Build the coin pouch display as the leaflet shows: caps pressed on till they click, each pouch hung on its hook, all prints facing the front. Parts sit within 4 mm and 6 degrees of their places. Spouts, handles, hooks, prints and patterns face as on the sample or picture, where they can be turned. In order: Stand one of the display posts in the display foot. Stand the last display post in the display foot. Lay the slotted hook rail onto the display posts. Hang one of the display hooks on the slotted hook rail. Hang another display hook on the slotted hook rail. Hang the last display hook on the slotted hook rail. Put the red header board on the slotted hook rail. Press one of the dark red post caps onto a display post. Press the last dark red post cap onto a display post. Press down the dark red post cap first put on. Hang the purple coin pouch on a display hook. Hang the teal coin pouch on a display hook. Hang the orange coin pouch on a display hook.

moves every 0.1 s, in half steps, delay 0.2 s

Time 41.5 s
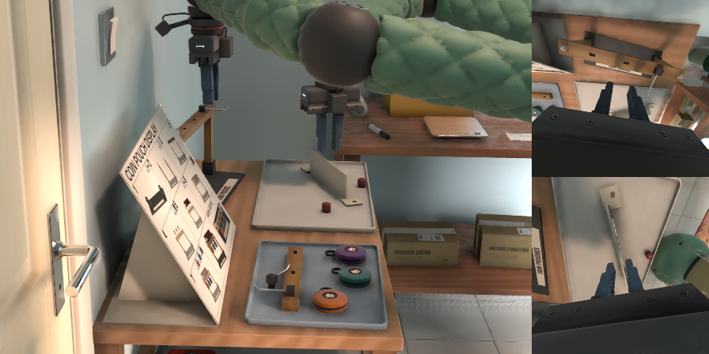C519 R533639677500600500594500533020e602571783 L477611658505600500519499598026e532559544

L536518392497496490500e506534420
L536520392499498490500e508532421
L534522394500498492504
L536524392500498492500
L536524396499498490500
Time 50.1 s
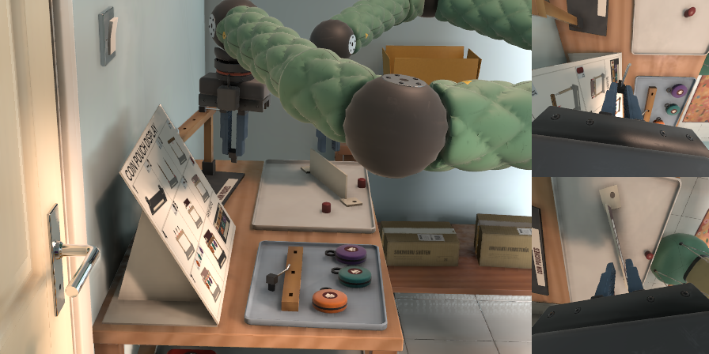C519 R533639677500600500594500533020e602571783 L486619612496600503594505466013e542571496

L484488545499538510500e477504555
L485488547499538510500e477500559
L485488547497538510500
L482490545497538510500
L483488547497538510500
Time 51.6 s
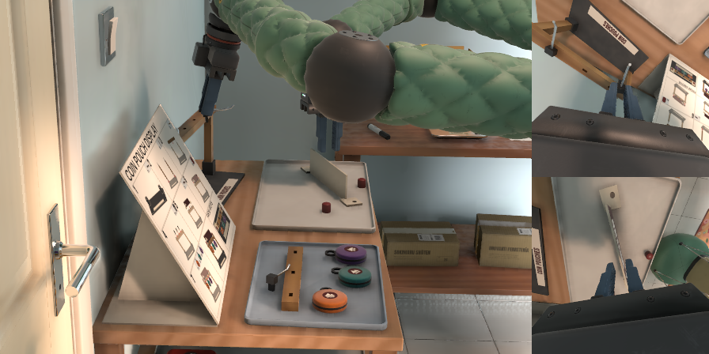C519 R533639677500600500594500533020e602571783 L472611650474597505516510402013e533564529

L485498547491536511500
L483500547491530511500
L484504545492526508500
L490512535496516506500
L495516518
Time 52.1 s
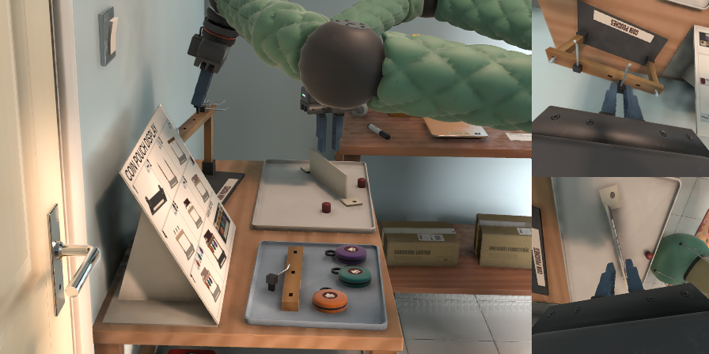C519 R533639677500600500594500533020e602571783 L467611663467594506485501401013e531563541

L498512506500502500500
hold
L504500500
hold
hold
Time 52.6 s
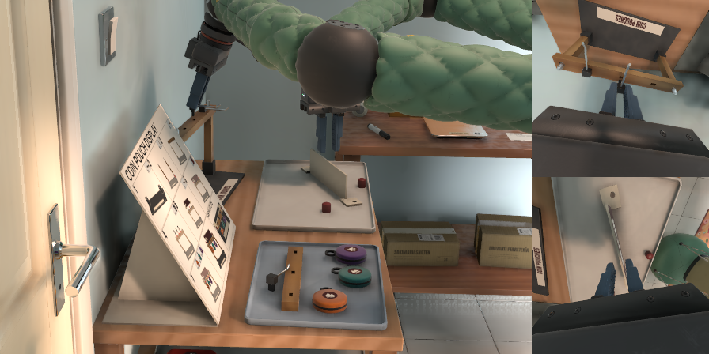C519 R533639677500600500594500533020e602571783 L466613667467594507480500402013e531564544

hold
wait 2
L502498496
L504498496
L504498496
hold
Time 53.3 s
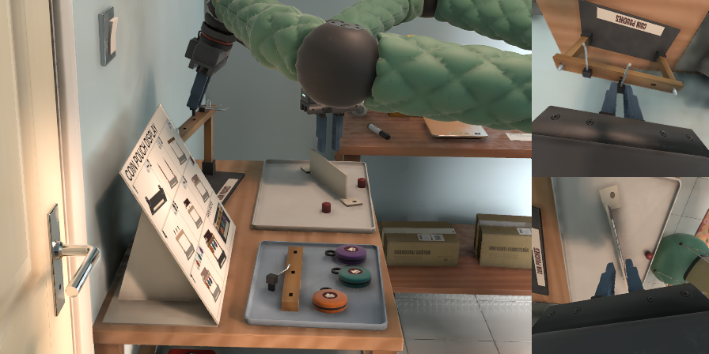C519 R533639677500600500594500533020e602571783 L466614667467594507480500402013e531565544

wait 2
L502504498
L502510498
L502516498
L502516498
L502518498e495522522
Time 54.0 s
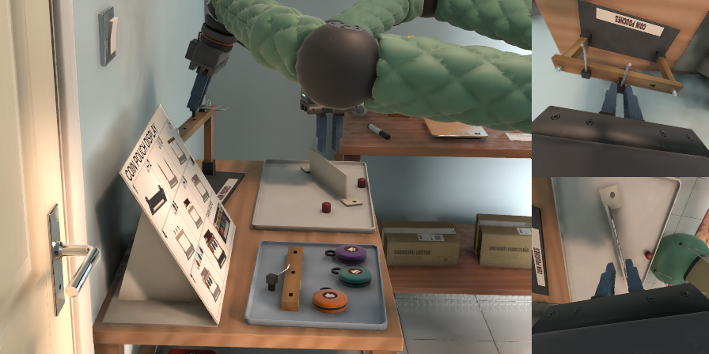C519 R533639677500600500594500533020e602571783 L466615667467594507480500402013e531566543

L502518498e495522522
Le495524522
L504504498
hold
hold
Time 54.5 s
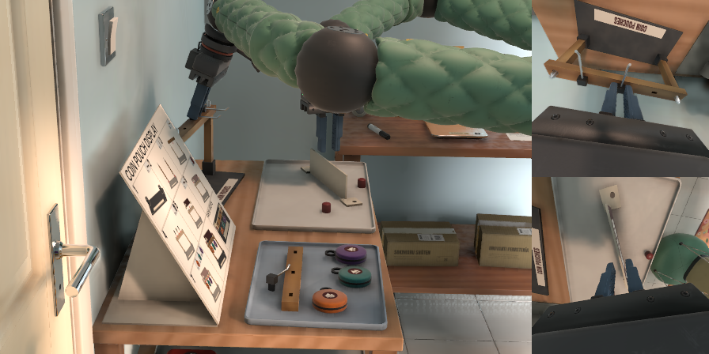C519 R533639677500600500594500533020e602571783 L466619667467594507480500402013e531566543

L502500498500500500513
hold
hold
hold
hold
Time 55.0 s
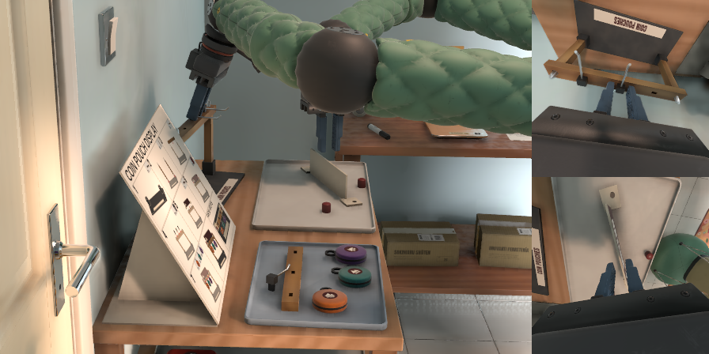C519 R533639677500600500594500533020e602571783 L466619666466594507480500402026e531566543

hold
L506488498
L510478495500498500500
L517466489500496500500
L521464483502492500500
L523470473506484498500
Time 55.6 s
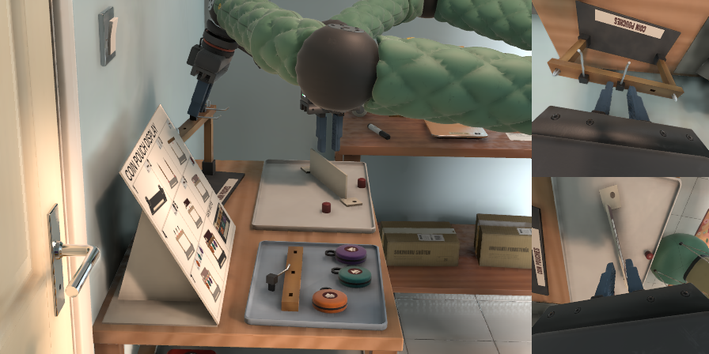C519 R533639677500600500594500533020e602571783 L468615666466594506481500402026e531565542

L520482467510474495500
L516492465510468495500
L516498465512466495500e497518488
L516500465512464495500
L516500465512462495500
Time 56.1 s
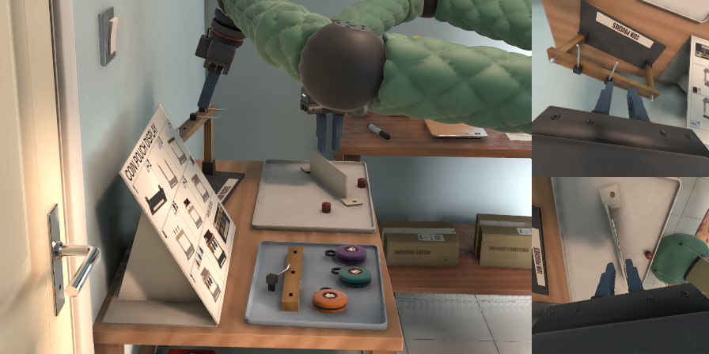C519 R533639677500600500594500533020e602571783 L472611658468594506504508400026e532563534

L516502465512462493500
L514504465512462493500
L514504463510462495500
L514504463510462495500
L514504465510464495500e499520488
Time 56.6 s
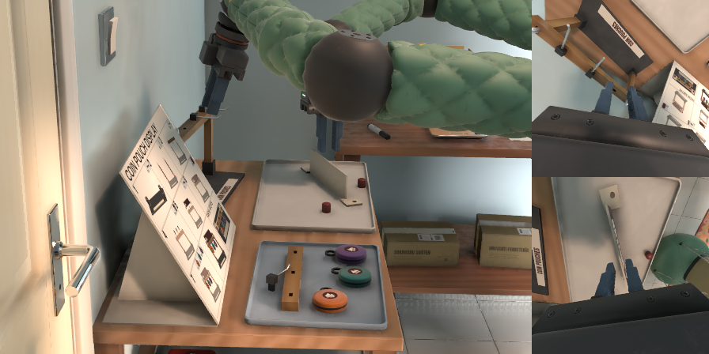C519 R533639677500600500594500533020e602571783 L475612649470595505538516409026e533565526

L514506465510464495500
L514506467510464495500
L514508465512462495500
L514506463510462495500
L514506465510462495500
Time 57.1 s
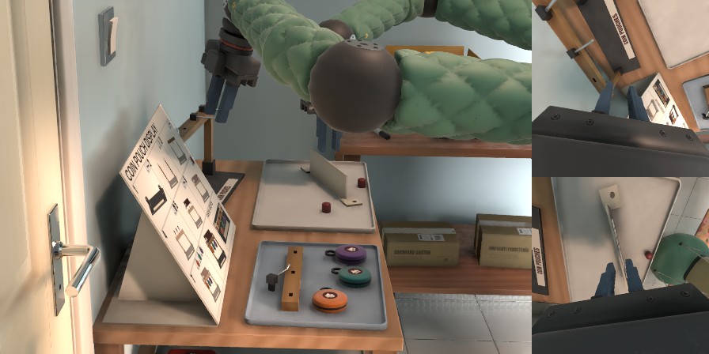C519 R533639677500600500594500533020e602571783 L478613641473596504566522428026e534567518

L514506465510462495500e501520486
L514508465510462495500
L514506465510462495500
L514508465510462495500
L512508465508462496500
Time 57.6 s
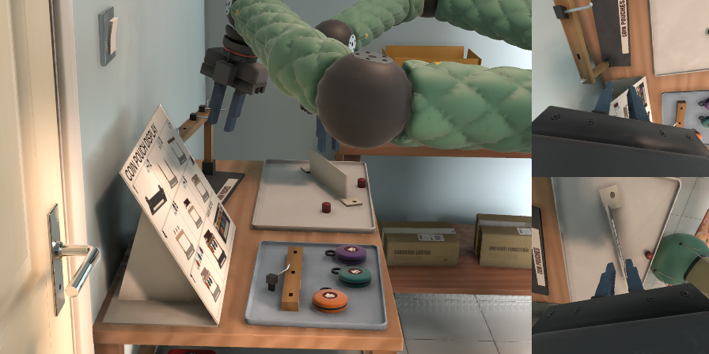C519 R533639677500600500594500533020e602571783 L481615632475597504587524456026e536569510

L512510463508462496500
L514508465508462496500
L514508465508462496504e503520486
L512508465508462496500e503520486
L512508465508462496500e503522486
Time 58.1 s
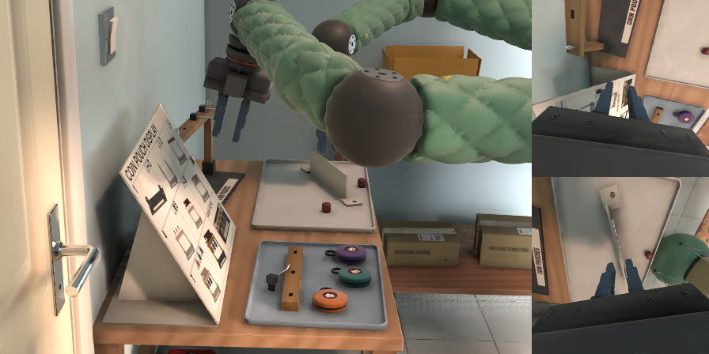C519 R533639677500600500594500533020e602571783 L484617623478597502597522490029e539572502

L512508465508462496500e503526486
L512510465508462496500e503522488
L514510465508460496500
L514508465506462498500
L514510465506462498500
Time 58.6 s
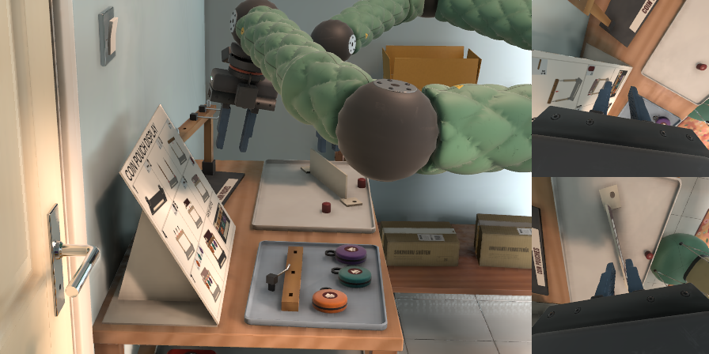C519 R533639677500600500594500533020e602571783 L487620615481598502595518525030e542574494

L512510465506462496500
L512510465508462496500
L512510465506460496500
L512512465506460498500
L512510467506462498500e505518488
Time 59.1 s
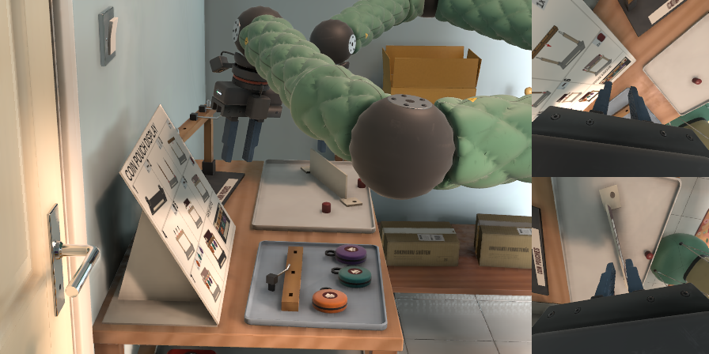C519 R533639677500600500594500533020e602571783 L489622606483599501581513557030e545577487

L514510465506462498500e507516486
L512510465506462496500e505516490
L512512465506462496500
L512510467506462498500
L512512467504462498500
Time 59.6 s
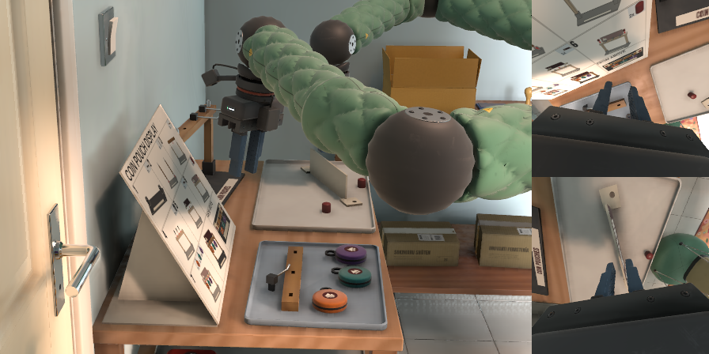C519 R533639677500600500594500533020e602571783 L492625598486599500557508582030e549579480

L512512465504460498500
L512510465504460498500
L512510467504462498500
L512512467504462496500e506514492
L512512465504462496500
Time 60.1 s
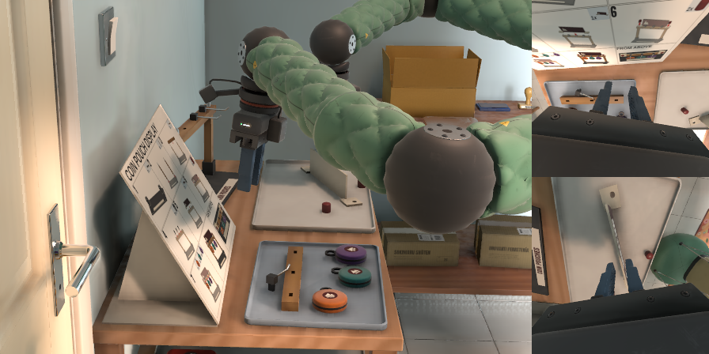C519 R533639677500600500594500533020e602571783 L495628589487599499526504597030e553582473

L512512467504462498500
L512512467504460498500
L512512467504460498500
L512512467502460498500
L512514467502462498500
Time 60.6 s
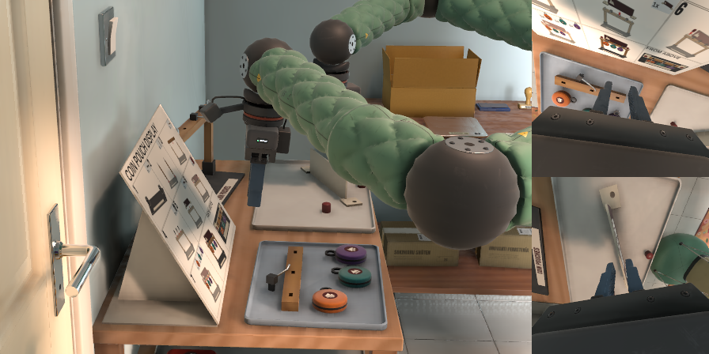C519 R533639677500600500594500533020e602571783 L497631581490600499491500600030e558584467

L512512469502462498500e507512490
L512514467502460498500
L512512467502460498500
L512516467502460498500
L512514467502460498500
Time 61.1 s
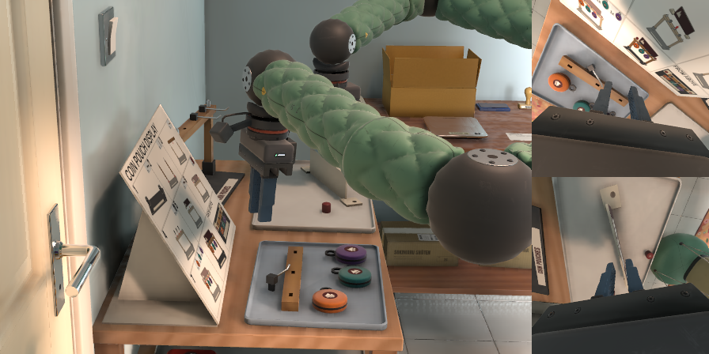C519 R533639677500600500594500533020e602571783 L500635572493600498457499590030e563585461

L512516469502462498500
L512516469502462498500
L510514469502462498500e508512492
L510516467500460498500e508510492
L510518469500466500500
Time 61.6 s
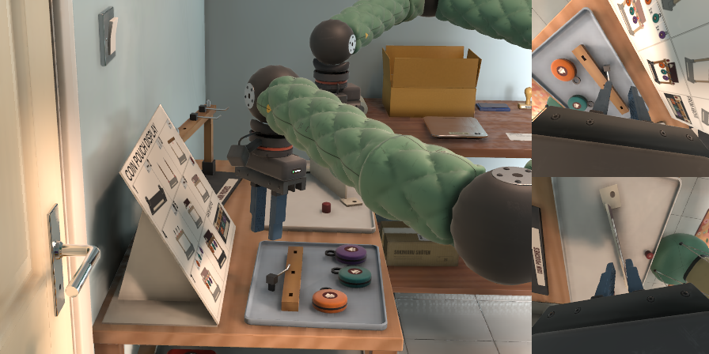C519 R533639677500600500594500533020e602571783 L502639564496600497428499570030e569587455

L510520471500472500500
L509522477500480500500
L507520482500488500500
L505512490
L504504498500498500500
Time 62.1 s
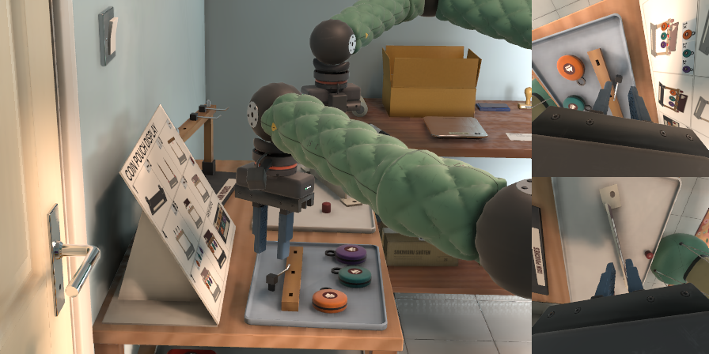C519 R533639677500600500594500533020e602571783 L504644557497600497415499552030e573589451

L502500502
hold
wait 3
L502498504
hold
hold
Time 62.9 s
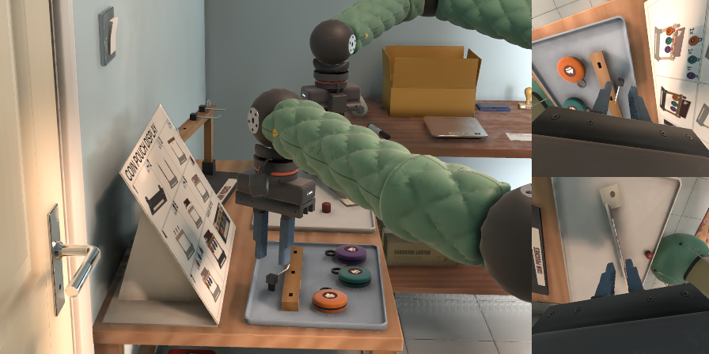C519 R533639676500600500594500533020e602571783 L504645557497600497414499551030e573590450

hold
L502508500
L502516500
L500528502
L500534502500502500500
L502532502
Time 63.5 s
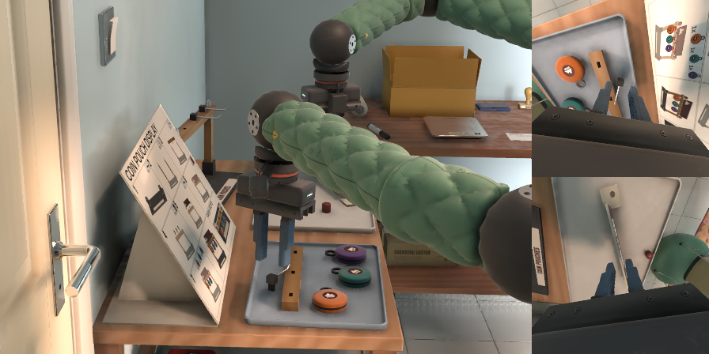C519 R533639676500600500594500533020e602571783 L504647557497600497414499551030e573591451

L502524500
L502512500
hold
hold
L502500502500500500470
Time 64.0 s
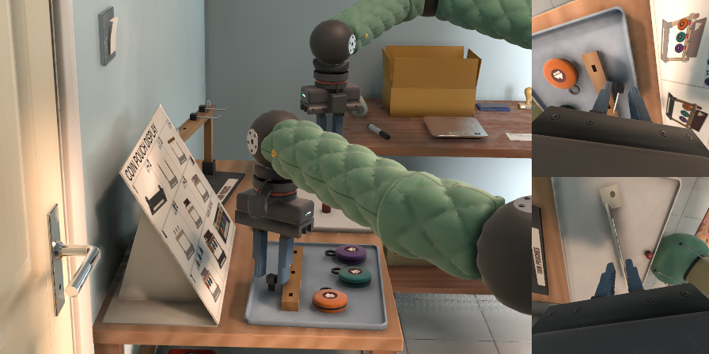C519 R533638676500600500594500533020e602571783 L504653557497600497415499552030e573593451

hold
hold
hold
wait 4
L502488500
L502478500e487494511
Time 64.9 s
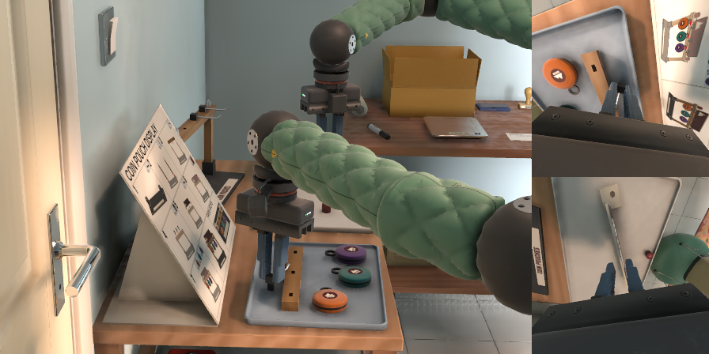C519 R533639677500600500594500533020e602571783 L504653558497600497415499552013e573593451

L502466502
L500458506500502500500
L493450522500508500500
L482442541500516500500
L472440566500526498500
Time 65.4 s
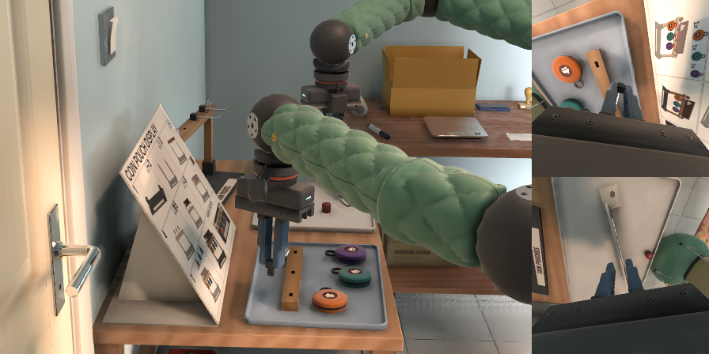C519 R533638676500600500594500533020e602571783 L503644559497600497416499554013e572589452

L465444582500534498500e422484582
Re485506491 L461448594500538498500e419482593
L461450596500538498500e421484599
L461454596500538498500e424492604
L459454598502538500500e430492604
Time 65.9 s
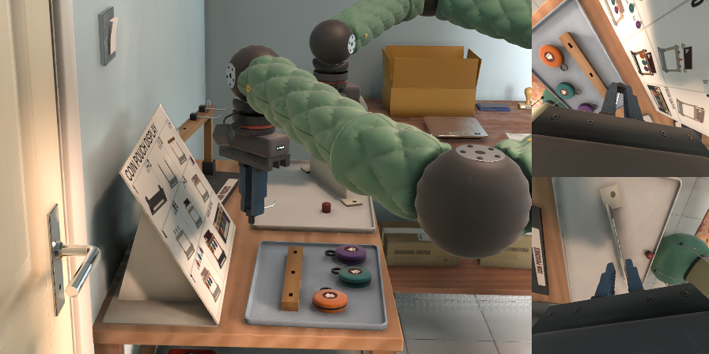C519 R533639677500600500594500533020e602571783 L494630580498600497435501576013e556583469

L458460601502540500500e432494610
L457464599500540500500e440492608
L459468598500538500500e444494611
L458464601502538500500e446496617
L458466601502538500500e451498621
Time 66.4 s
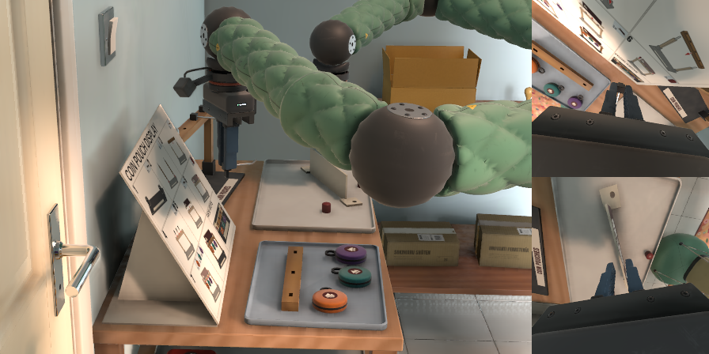C519 R533639677500600500594500533020e602570783 L483620605499600498465501594013e542578494

L456470601502540500500e457498623
L457474599502538500500e461500626
L457474599502538500500e467500628
L457480599500536500500e471502634
L461486588500534500500e479506625
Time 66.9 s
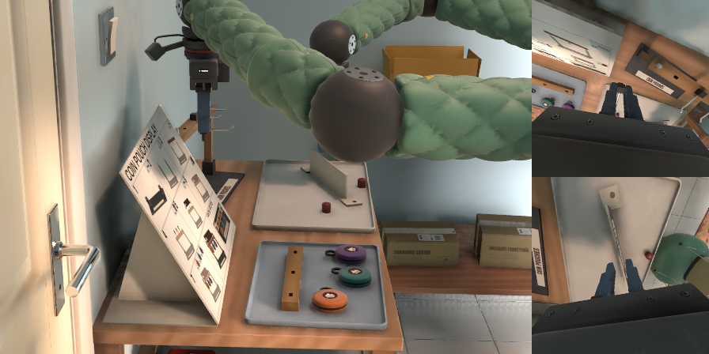C519 R533639677500600500594500533020e602570783 L472613632500600500499500600013e533573521

L468494574502526502500e484508609
L475504559502520502500
L484514535
L493518518500504500500
L498514504
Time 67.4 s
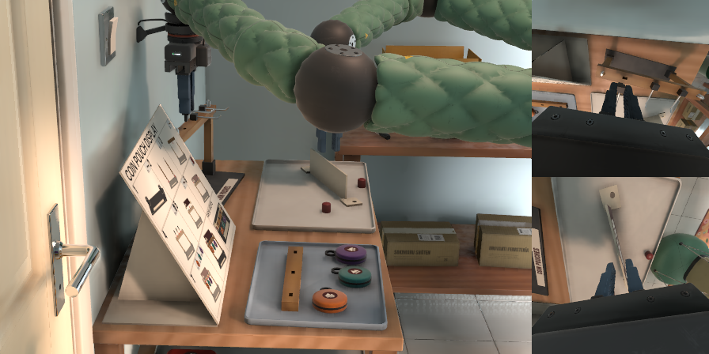C519 R533639677500600500594500533020e602570783 L464612650500600500520500598013e530572542

hold
hold
hold
hold
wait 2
L502500496
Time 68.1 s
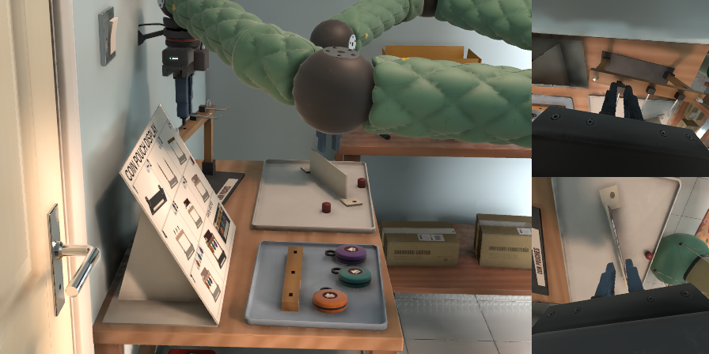C519 R533639677500600500594500533020e602570783 L463614651500600500520500598013e530573543

hold
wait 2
L504504498502500502500
L504508496
L504512496
L504514498
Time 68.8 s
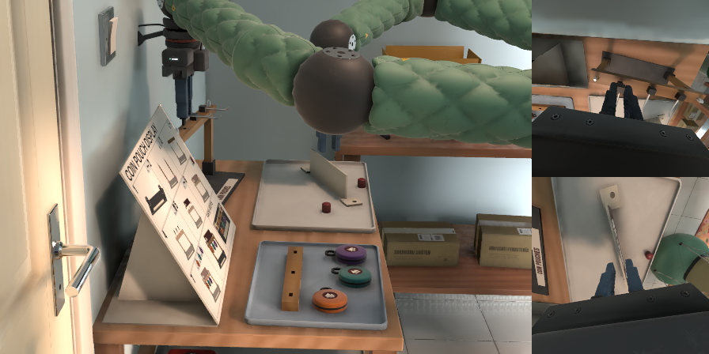C519 R533639677500600500594500533020e602570783 L463615651500600500520500598013e530574541

L502518498
L502518498
L502512498
hold
hold
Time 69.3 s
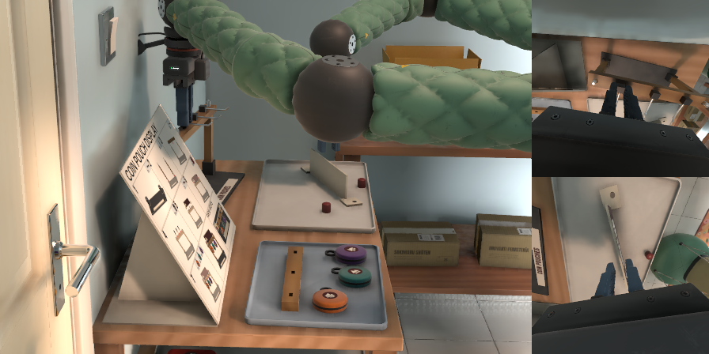C519 R533639677500600500594500533020e602570783 L463619651500600501520500598013e530576541

hold
L502502498500498500513
hold
hold
hold
hold
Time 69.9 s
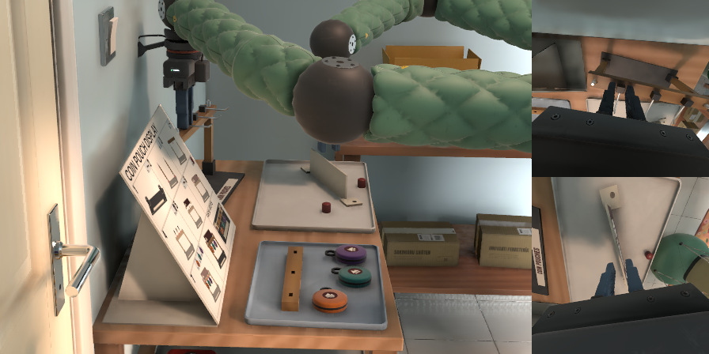C519 R533639677500600500594500533020e602570783 L463619651500600500519500598026e530576541

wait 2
R502508498 L504488498
R502522498 L504478498
R502536498 L506464496
R502544498 L513458489
R502542498 L529468472e503496486
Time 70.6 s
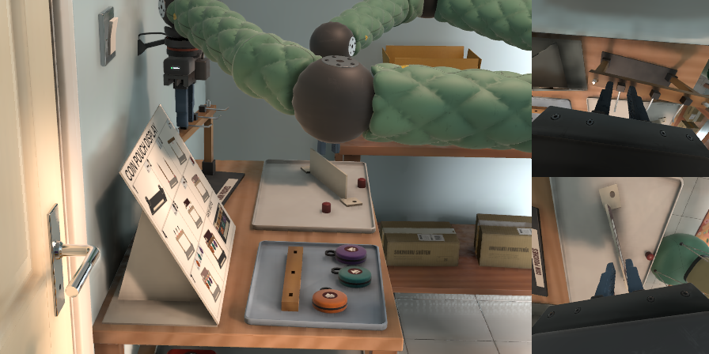C519 R533642677500600500594500533020e601572783 L464617650500600500519500598026e530575541

R502532498500500500480 L546486455
R502516498 L563504438
R502506498 L574516430500498500500
L578526426
L578532428500498498509e516532425
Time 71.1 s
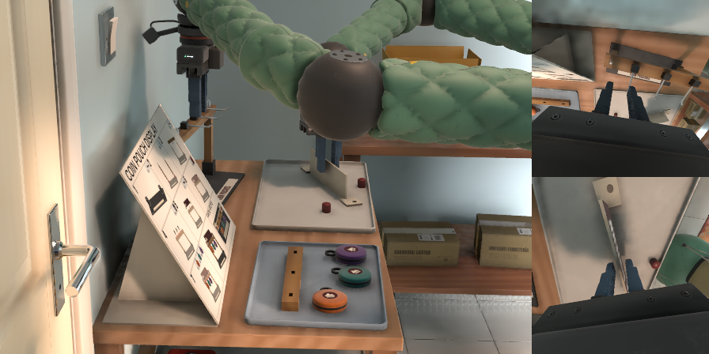C519 R533650677500600500594500533004e601576783 L474612640499600500519500598026e532574524

L578536426500498498500
L578538428
L576542428500498498500
L576544428
L576546428
